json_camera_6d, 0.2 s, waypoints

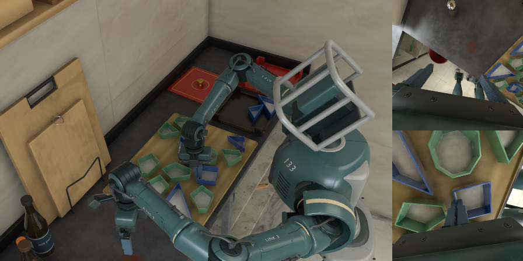R 8 159 1742, 10 76 65, 98 3 -18, 2. L -166 266 1251, 0 75 66, 12 -66 74, 110. Base. Camera 1301, 0 -75 -66
{"right": {"position": [0.008, 0.159, 1.742], "rotation": [0.157, -0.654, 0.740, 0.983, 0.032, -0.181], "gripper": 0.002}, "left": {"position": [-0.166, 0.266, 1.251], "rotation": [-0.993, -0.075, 0.088, 0.115, -0.661, 0.742], "gripper": 0.110}, "base": [0.000, 0.000, 0.000]}

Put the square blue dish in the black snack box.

{"right": {"position": [0.008, 0.153, 1.736], "rotation": [0.158, -0.654, 0.740, 0.983, 0.032, -0.182], "gripper": 0.000}, "left": {"position": [-0.166, 0.266, 1.251], "rotation": [-0.993, -0.075, 0.088, 0.115, -0.661, 0.742], "gripper": 0.110}, "base": [0.000, 0.000, 0.000]}
